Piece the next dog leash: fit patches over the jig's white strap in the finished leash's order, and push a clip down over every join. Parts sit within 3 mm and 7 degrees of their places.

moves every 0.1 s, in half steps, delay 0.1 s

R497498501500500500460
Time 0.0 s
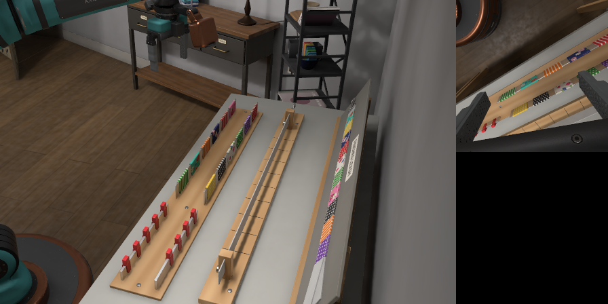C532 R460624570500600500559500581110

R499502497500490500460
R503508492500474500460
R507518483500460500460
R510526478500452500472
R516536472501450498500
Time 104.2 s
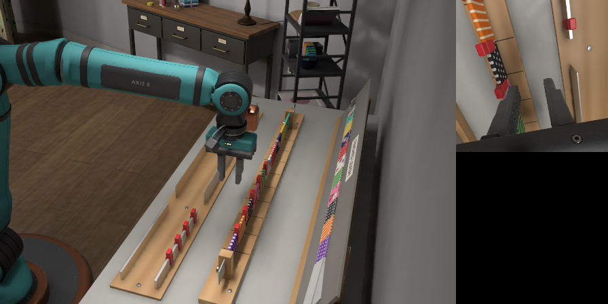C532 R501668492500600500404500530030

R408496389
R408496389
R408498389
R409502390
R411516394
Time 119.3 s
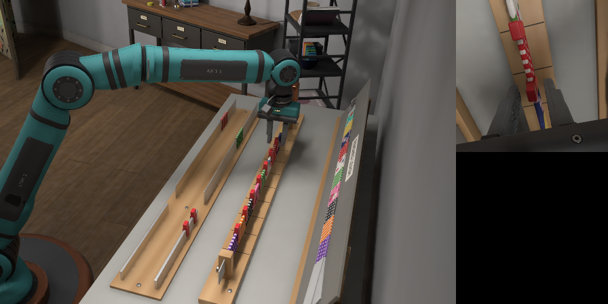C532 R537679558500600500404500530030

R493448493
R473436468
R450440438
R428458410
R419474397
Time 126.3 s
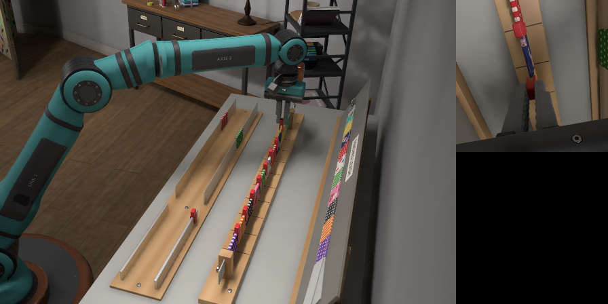C532 R542670574500600500405500530009

hold
hold
R497506498
R497516498
R497528498
R496536499
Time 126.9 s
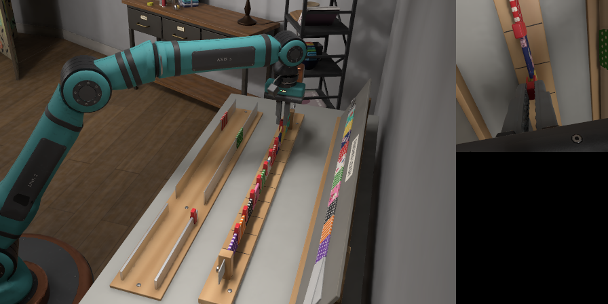C532 R542672574500600500405500530009

R496536499
R497530501
hold
hold
hold
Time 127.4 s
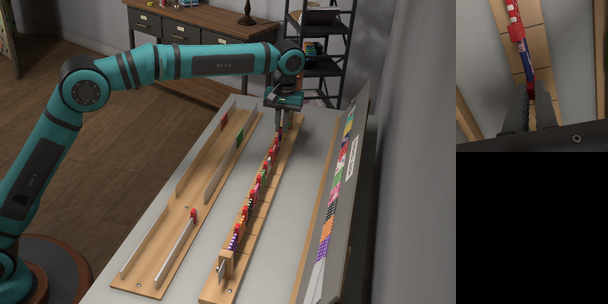C532 R542678574500600500405500530009

R498504499500500500521
hold
hold
hold
R496480499
R496456499
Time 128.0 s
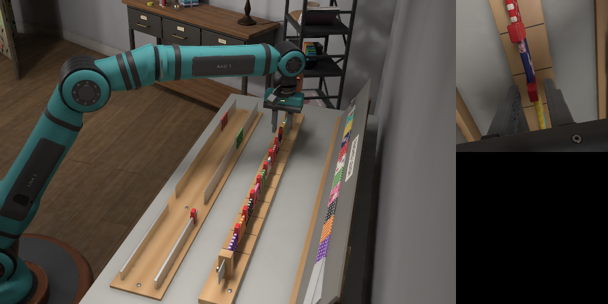C532 R542679574500600500405500530030

R483438482
R461434450
R437450418
R420468395
R415484389
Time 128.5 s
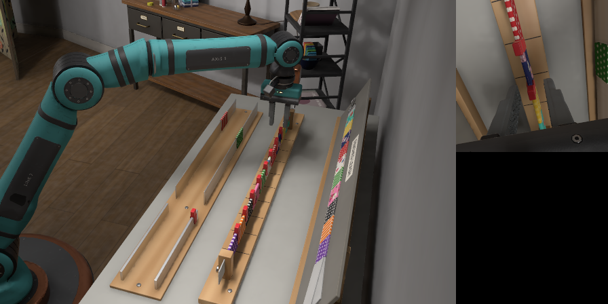C532 R538669568500600500405500530030

R412494385
R412496385
R412496385
R412496385
R412496385
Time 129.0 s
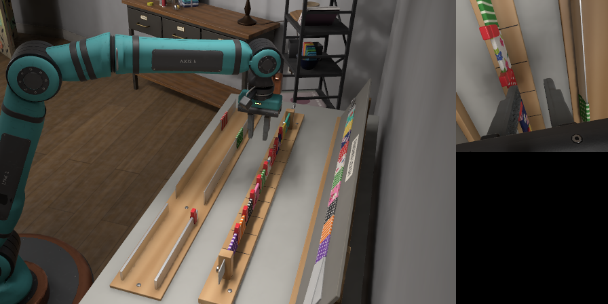C532 R521668544500600500405500530030

R412496385
R411496384
R412496385
R412496385
R412498385
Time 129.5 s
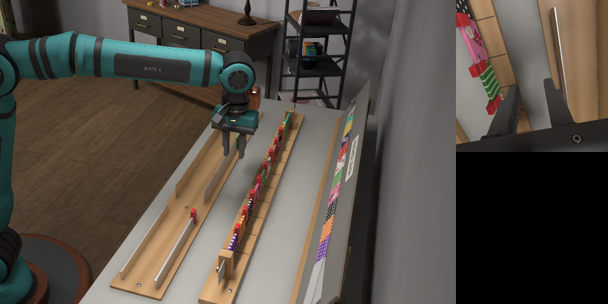C532 R504668519500600501405500530030

R412498385
R413508388
R415524392
R429552408
R450584434
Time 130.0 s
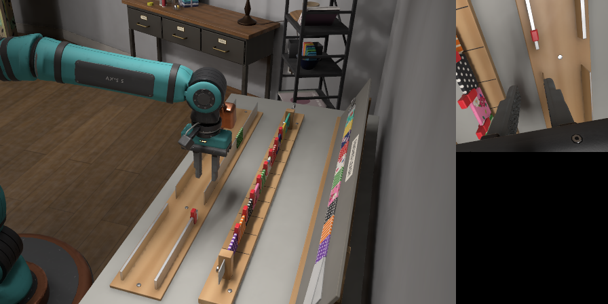C532 R487669495500600501404500530030

R472596463
R487588484
R493560496
R496530499
hold
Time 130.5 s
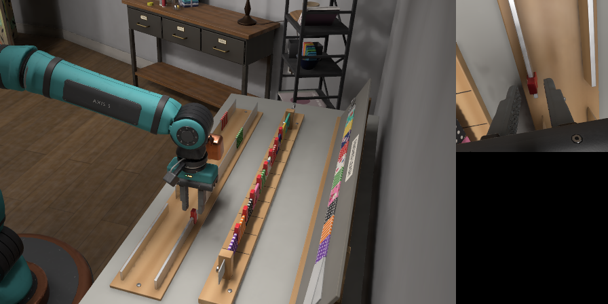C532 R481686486500600500405500530030

hold
hold
R497496501500500500477
hold
hold
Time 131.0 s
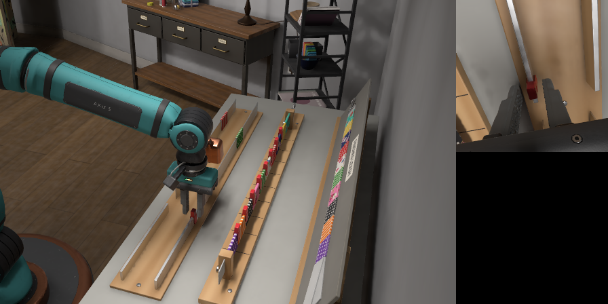C532 R481688486500600500405500530016

hold
R498494499
R498472499500500500497
R497442501
R501404506
R508384517
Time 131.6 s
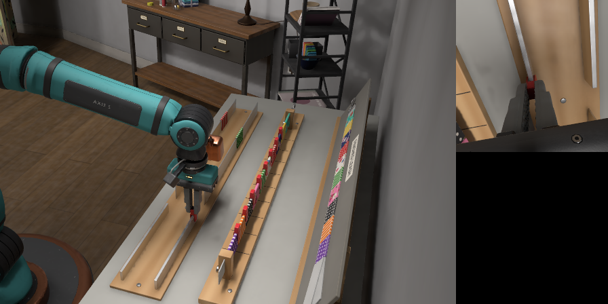C532 R481684486500600500405500530009

R528392545
R549416575
R567452599
R577476612
R578492618
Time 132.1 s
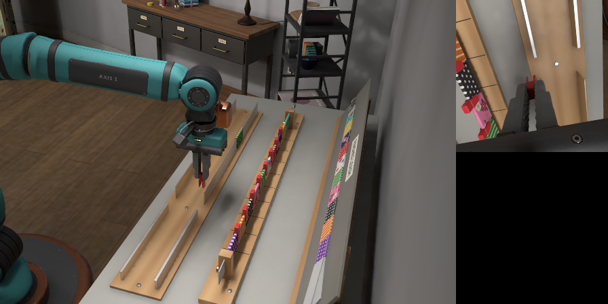C532 R487665497500600500405500530009

R579496621
R577498620
R577498620
R578498618
R580498619
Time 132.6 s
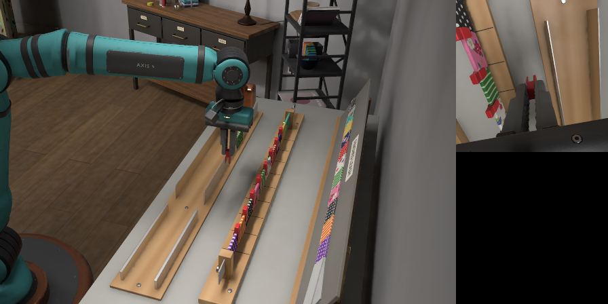C532 R503664522499600499405500530009

R580498619
R578498618
R578498618
R578498618
R577498620
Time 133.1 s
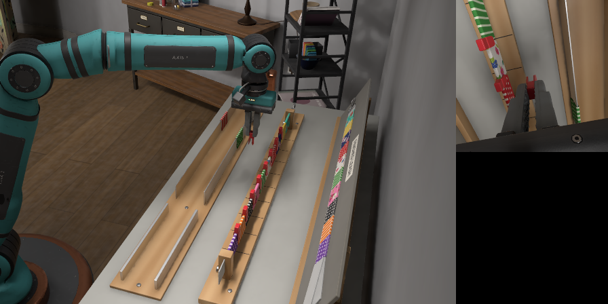C532 R520664547499600500405500530009

R577498620
R578496618
R578498618
R576502617
R571510611
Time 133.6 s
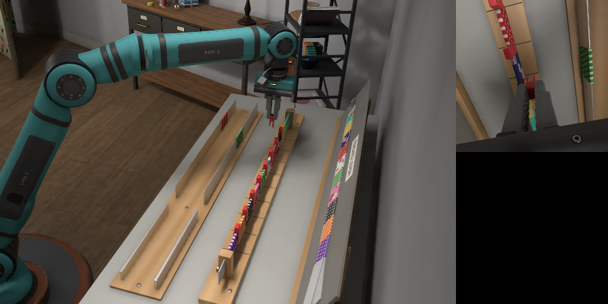C532 R536664572500600500405500530009

R556522589
R540532562
R520526532
R507514512
hold
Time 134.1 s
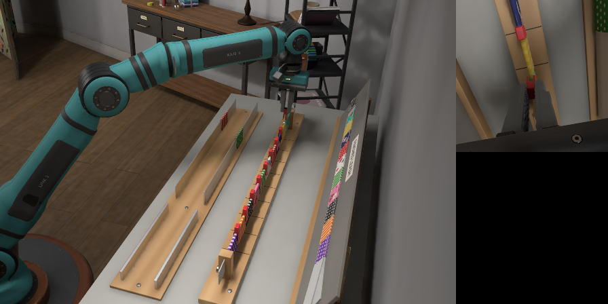C532 R547669590499600500405500530009

hold
hold
R497504501
R499514502
R498528503
